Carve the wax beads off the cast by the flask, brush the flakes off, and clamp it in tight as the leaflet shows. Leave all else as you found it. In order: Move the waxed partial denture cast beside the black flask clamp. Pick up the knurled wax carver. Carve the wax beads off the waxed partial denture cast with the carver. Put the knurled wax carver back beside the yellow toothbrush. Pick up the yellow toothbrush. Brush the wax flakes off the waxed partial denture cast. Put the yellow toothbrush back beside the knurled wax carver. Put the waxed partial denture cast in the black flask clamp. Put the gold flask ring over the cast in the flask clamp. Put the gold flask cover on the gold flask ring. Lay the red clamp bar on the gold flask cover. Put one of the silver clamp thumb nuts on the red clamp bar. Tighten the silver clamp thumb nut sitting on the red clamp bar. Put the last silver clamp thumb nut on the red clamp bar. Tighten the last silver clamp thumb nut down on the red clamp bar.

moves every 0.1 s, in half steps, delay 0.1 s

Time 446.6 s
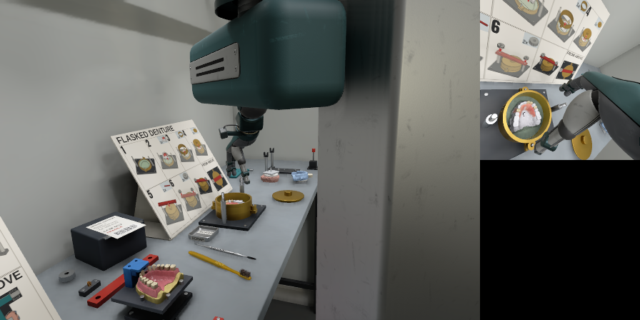C512 R497558470506600498463504593096t515489623i524605624m506606625e513417435

R550502579502518502500t500515501i500487501m500489500
R565502592502522502500t500513500i500489500m500488500
R575502592502524502500t500514500i500489500m500488500
R585502585502524502500t500512500i500490500m500488500
R598504564504524502500t500504500i500489500m500488500
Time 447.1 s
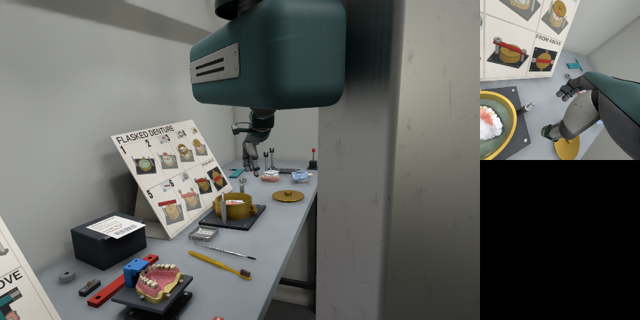C512 R513559492504600498481502598056t515514624i523585626m506585626e525422440

R608506542504526502500t500502500i500496500m500495500
R605524522504524502500t500502500i500495500m500495500
R590542509502520500500t500503499m500498499
R556550503502512500500t501515498i500491499m500492498
R524546501t500504499i500496499m500497499
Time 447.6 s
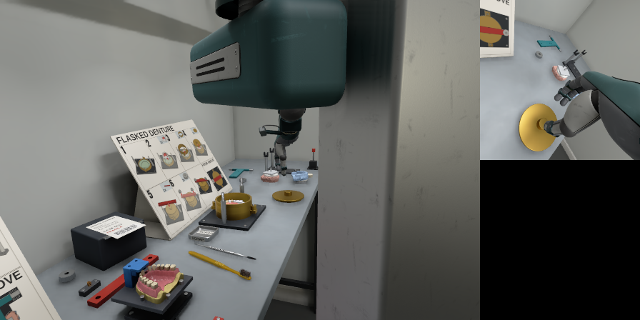C512 R537565501502600500502500600040t515520624i523575626m506575625e539431444

R506528498t500497501i500501500m500500501
R502510498
hold
hold
R500518500
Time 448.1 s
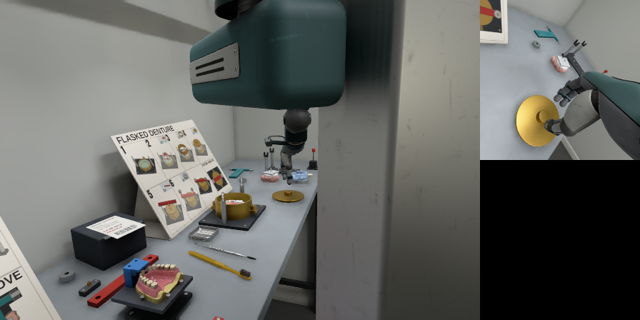C512 R539571501502600500502500600039t515520625i523574625m506574626e539434445

R500536500
R500540500
R500536500
R500530498
R500524500
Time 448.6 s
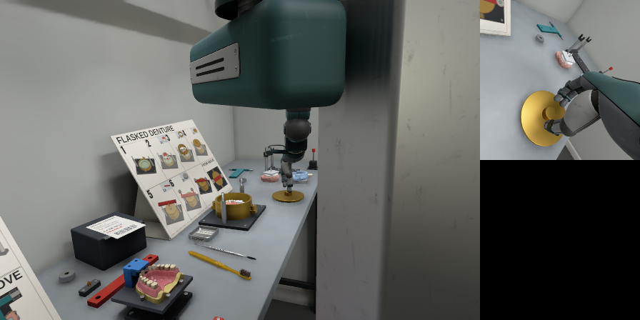C512 R539579501502600500502500600039t515520625i523574625m506574626e539443446

R500514500
R500506500
hold
hold
Rt500506500i500495500m500495500
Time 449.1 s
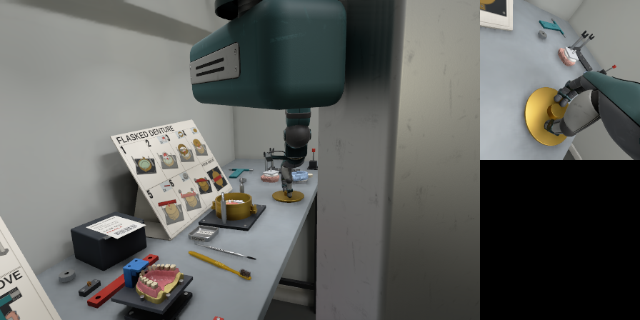C512 R539582501502600500502500600039t515520625i523574625m506574626e539445447

hold
Rt500506500i500495500m500494500
Rt500505500i500495500m500494500
Rt500505500i500495500m500494500
Rt500505500i500494500m500494500
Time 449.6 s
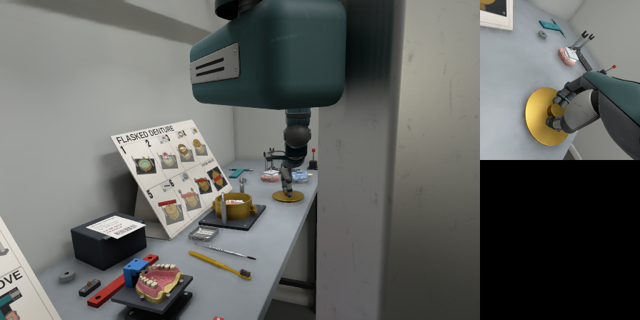C512 R539582501502600500502500600023t516528625i523566626m506565626e539445447

Rt499505500i500494500m500499500
R500500500t500507498i500496499m500496498
Rt502521492i499490496m500490495
Rt503531486i498485494m499484493
Rt502525490i498488496m499488495
hold
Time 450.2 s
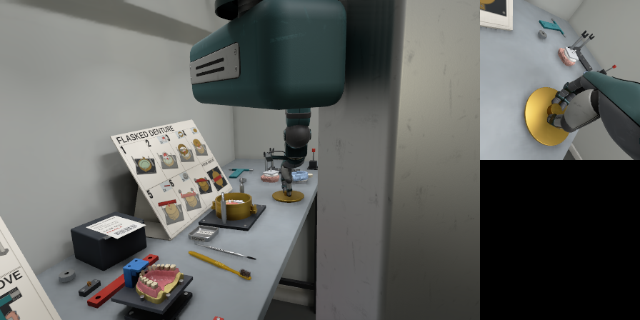C512 R539582501502600500502500600017t516531624i525564625m506563625e539445447

hold
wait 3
R500498502
hold
hold
hold
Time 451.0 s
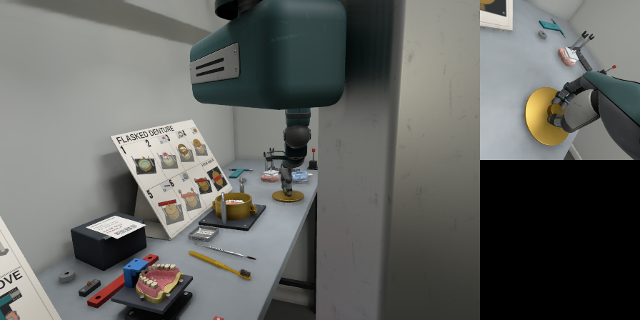C512 R539582501502600500502500600017t515531624i524564625m505563625e539445447

R500484500
R500468498
R496460492t503525490i497486495m500488494
R493458482t503527489i497485495m500487494
R491464477500498500500t504530487i497483494m500485493
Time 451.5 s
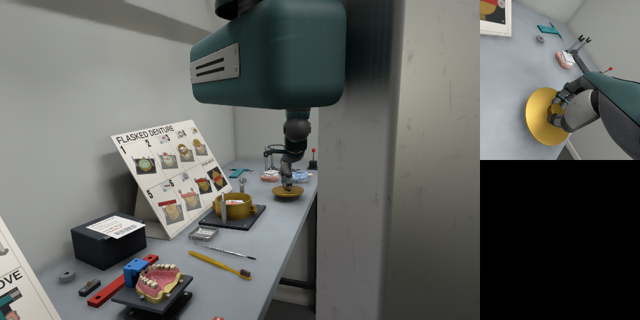C512 R538575499502600500502500600017t516532624i523564625m506563625e539438446

R491472479t504533484i497482493m500484492
R495486488
R498494496i498481493
R500498498
hold
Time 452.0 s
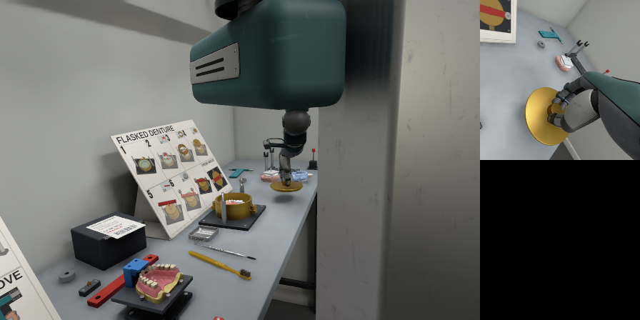C512 R537572496502600500501500600017t516532624i525564625m506563625e538434445

R498496496
R485492479500496500500
R468486458500492500500
R456482437502490500500
R448480429502488500500
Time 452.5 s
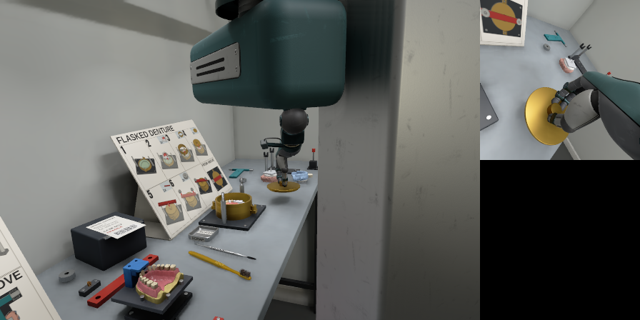C512 R531569488502600501497499600016t516532624i525564625m506563625e535430444

R446482425502486500500
R446482427502486500500
R444482425502486500500
R442480429502484500500
R439486440500482500500
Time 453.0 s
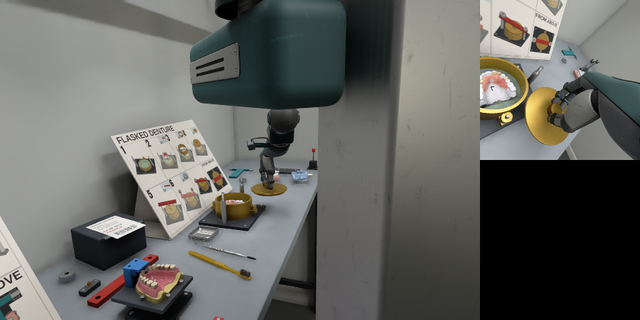C512 R517565469502600504483496599017t516532624i525564625m506563625e524425441

R436490458500482502500
R435496480500484502500
R438500496500484500500
R444504507500486500500
R447504511500488500500
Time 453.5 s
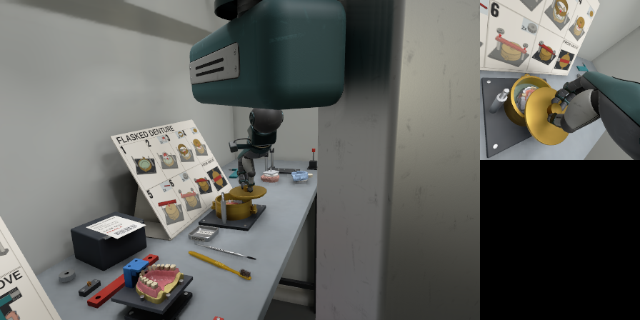C512 R501565464501600504469496595017t516532624i525564625m506563625e512425439

R453504511500490502500
R461502510500492502500
R478500503
R492498502
Rt504532485i496481492
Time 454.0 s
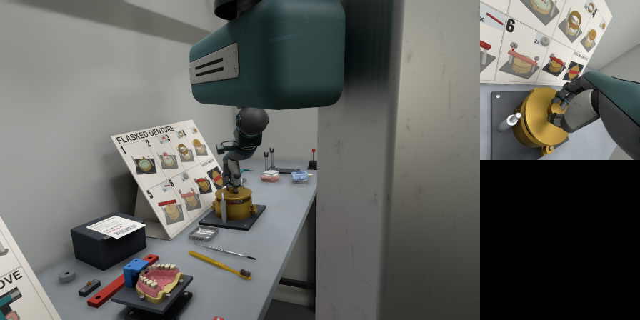C512 R493566466500600504463496593016t516532624i525564625m506563625e508426437

hold
hold
R500504498
R500510498
R500514500498500500500
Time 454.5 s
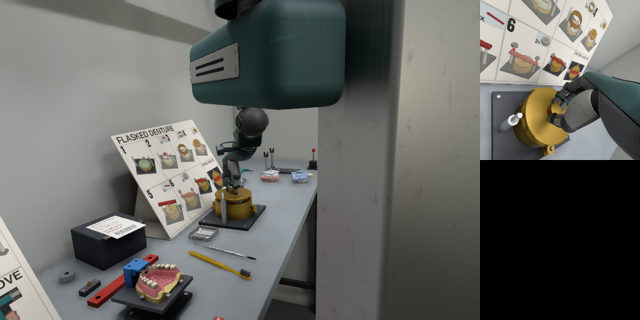C512 R493567466500600504463496593017t516532624i525564625m506563625e507427438

R500512500
R500506500500500500500
hold
hold
R500500500t503525490i497485494m499487494
Rt501509498i499495499m500496499
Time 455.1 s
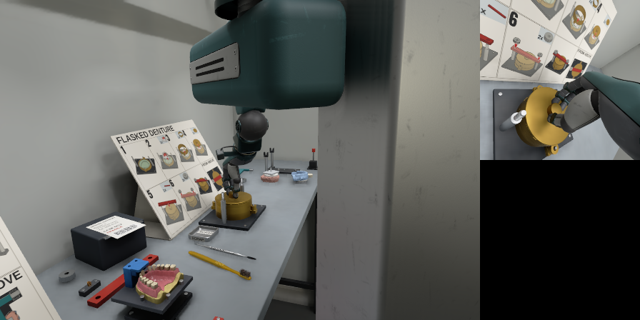C512 R493569466500600503463497593017t516532624i525564625m506563625e507430439

Rt500499500i500501500m500501500
Rt500497500i500503500m500503500
Rt500496500i500505500m500505500
Rt499488500i500511500m500511500
Rt499490500i499508500m500509500
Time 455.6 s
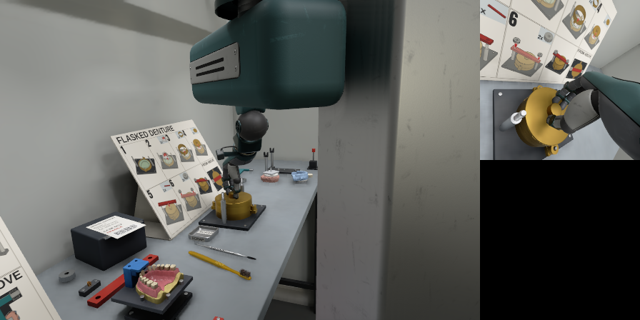C512 R493569466500600503463497593026t516527624i525569625m506568625e507429438

Ri499503500m500505500
Rt500498500
hold
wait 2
R502474496
R502448492
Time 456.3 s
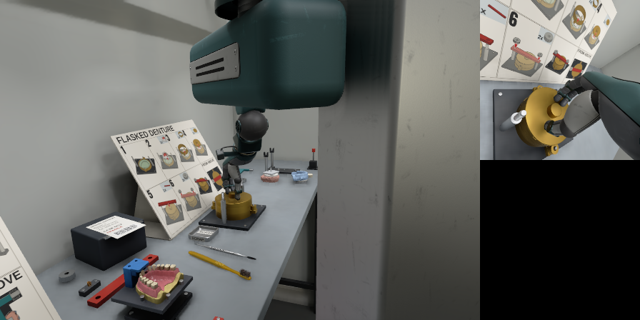C512 R493569466500600503463497593041t515519624i524574625m506575625e507427438

R505444488500502502500
R505454484500504504500
R505474490
hold
hold
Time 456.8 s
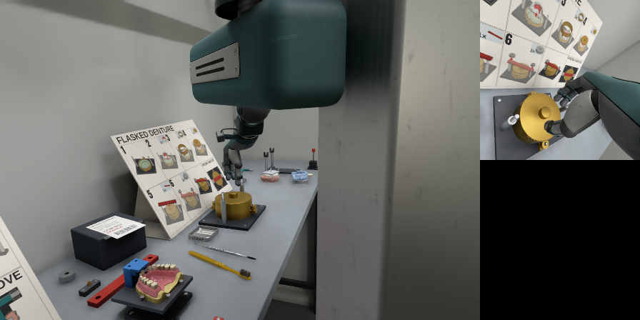C512 R494558463499600504465496594041t515519624i524574625m506575625e509418434

R500500500
Ri500501500
Rt515508501i501511500m500504501
Rt540526494i502532496m500521503
Rt550546478i502550486m500554494
Rt535560461i501553474m498567479
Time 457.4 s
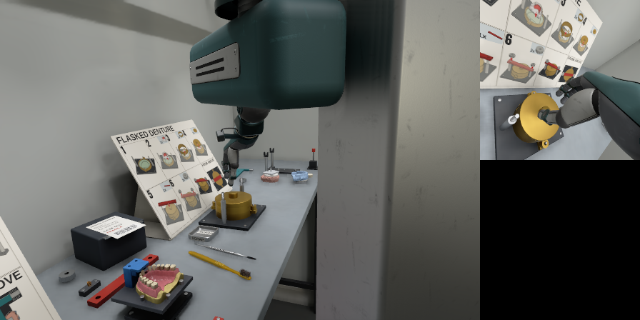C512 R494558463499600504465496594047t555542618i526607622m506601628e509418434

Rt501562455i500531481m498550476
Rt485542468i500513489
Rt489517487i500506493m500504496
Rt494502501i501501500m500490508
Rt495492511i502493507m500448522
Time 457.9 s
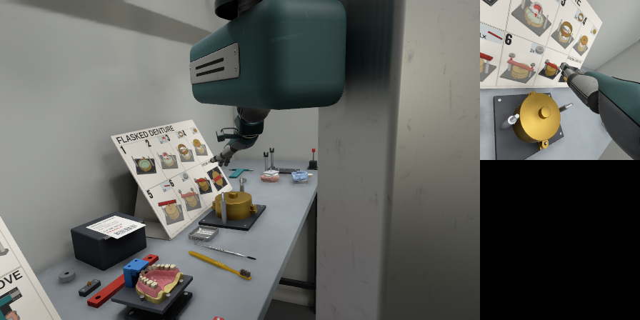C512 R494558463499600504465496594027t559602575i527641600m505647608e509418434

Rt489485517i502478517m500404498
Rt480480516i502475517m501409455
Rt480486509i501483510m502448442
Rt486492505i500492504
Rt494496500i500494503
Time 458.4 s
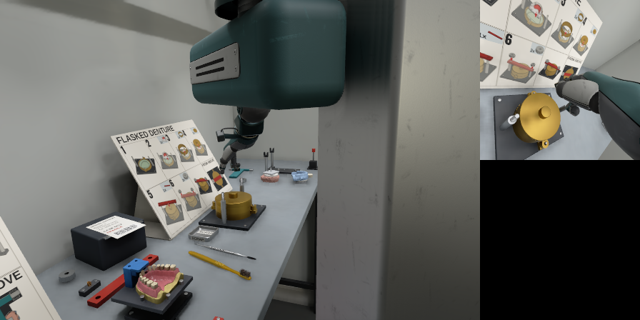C512 R494558463499600504465496594000t534582595i529614619m506540571e509418434

Rt499497501m500500493
R498500496t500497500m500501495
R494502474500496500500
R487506447500492500500
R480508423500488500500
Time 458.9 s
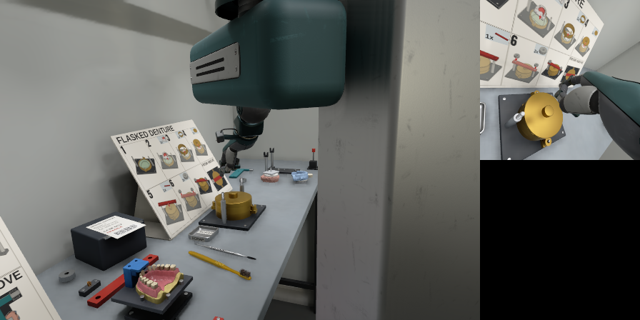C512 R493558458499600504462496593000t533578595i529610621m506540564e506419434

R475510406500484500500
R470514402500480500500
R465518404498476500500
R457526405498472500500
R449532409498470500500
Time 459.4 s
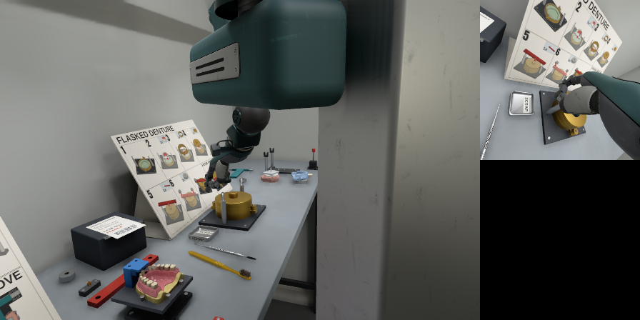C512 R485563433499600503445497583000t533578595i529610621m506540564e491426429

R445536413498468500500
R444536421498468500500
R446538427496470498500
R450538433496472500500
R451536439498474500500
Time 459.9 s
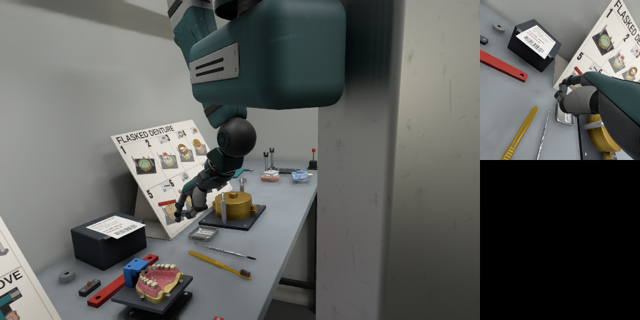C512 R471573413500600501424499565000t533578595i529610621m506540564e472438417

R455534443498476500500
R463528452498480500500
R472522464498486500500
R483512479498492500500
R494504492
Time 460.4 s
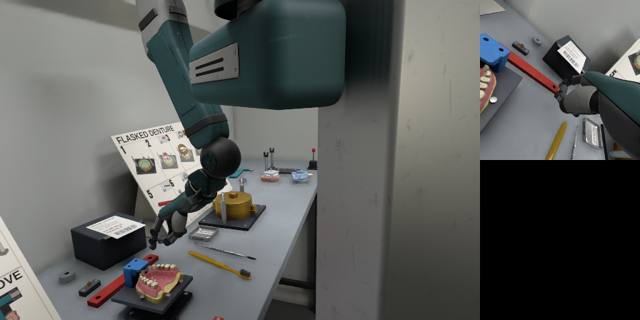C512 R463580402500600500415500552000t533578595i529610621m506540564e463444406

hold
hold
R496510500
R492522500502498502500
R494522502
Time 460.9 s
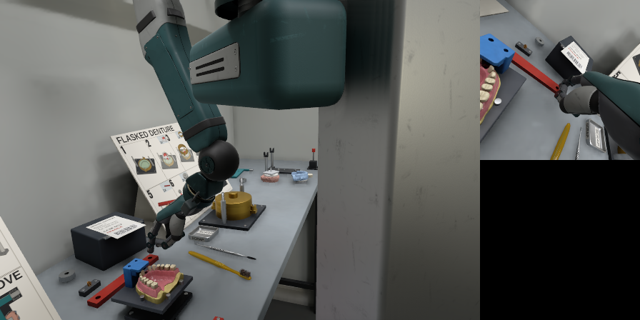C512 R462582402500600500414500552000t533578595i529610621m506540564e462446406

R498516502
R500508500
R502502500
R512500499500502500500
R522500497500504500500
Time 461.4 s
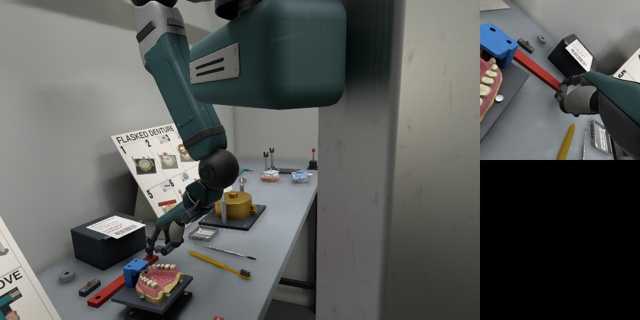C512 R462584402499600501414499552000t533578595i529611621m506540564e462449406

R528500496500504500500
R528502498500504500500
R528500500500504500500i499498500
R528500502500506500500i500499500
R525500509500508500500
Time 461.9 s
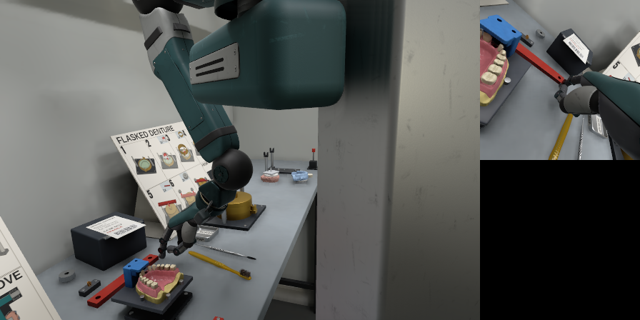C512 R470584401499600501417499555000t533578595i529609621m506540564e464452409

R525500515500510500500i500501500
R521500523500512500500
R516500527500512500500
R514500529500512498500
R512500527500510498500
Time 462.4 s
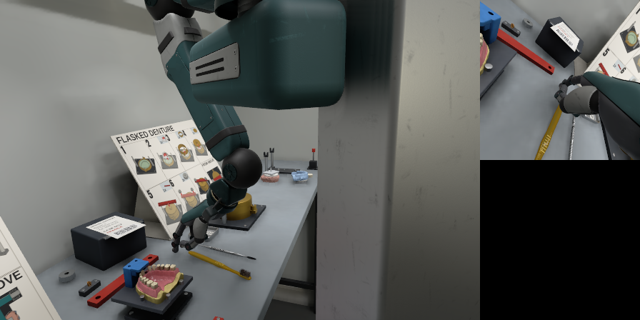C512 R475584407499600500423499564000t533578595i529610621m506540564e469452416

R509500517500506500500
hold
hold
hold
R482488491500492500500
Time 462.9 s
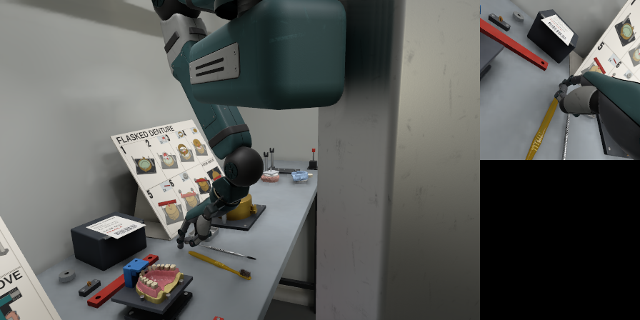C512 R476584409499600501425499566000t533578595i529610621m506540564e471452418

R463480482500486500500
R447486473500482500500
R444496471500480500500
R451504475500484500500
R465510482500488500500
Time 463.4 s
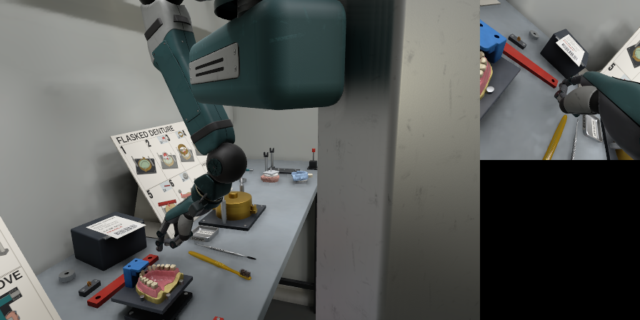C512 R464582403499600501416499554000t533578595i529610621m506540564e464447408

R482514491
R494514496
R500510498
hold
hold
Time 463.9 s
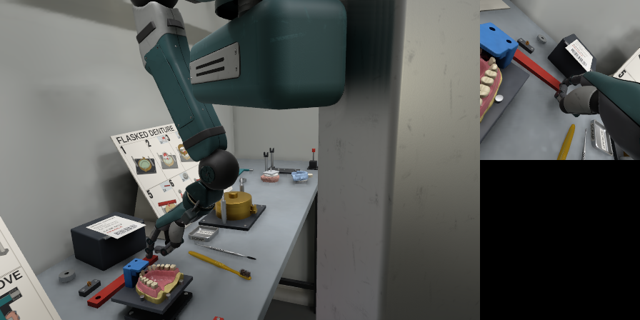C512 R461584402499600501414498551000t533578595i529612621m506540564e462449406

Ri500498501
hold
R506502500i500497501
R512502501500502498500
R520502499i500496501
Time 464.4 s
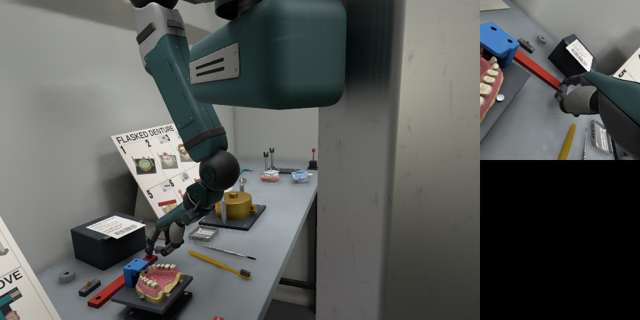C512 R462584402499600501414498552000t533578595i529612621m506540564e462450406

R526502498498504498500
R528502498498504498500i499495502
R528502498500504498500
R530502500500506498500i498495502
R530502504498508498500i498495502
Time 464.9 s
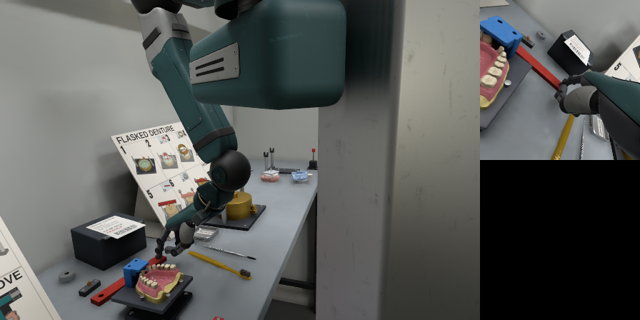C512 R468584401498600501416498555000t533578595i530611621m506540564e464452409

R529502512498508498500i498495502
R527502518500510498500
R523504523500512498500
R518504529498512498500
R518504531498512498500i497496501
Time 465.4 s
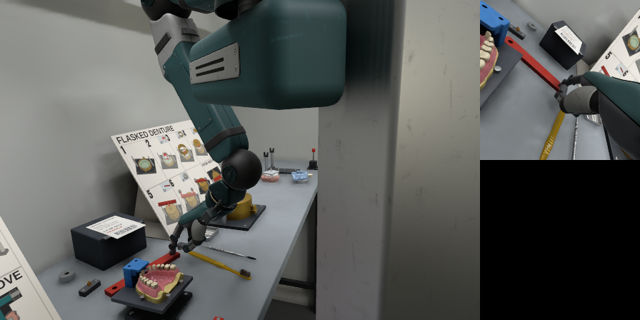C512 R474584405498600501421498562000t533578595i530610621m506540564e468453414

R516504529498512498500
R513504519
R509502511
hold
hold
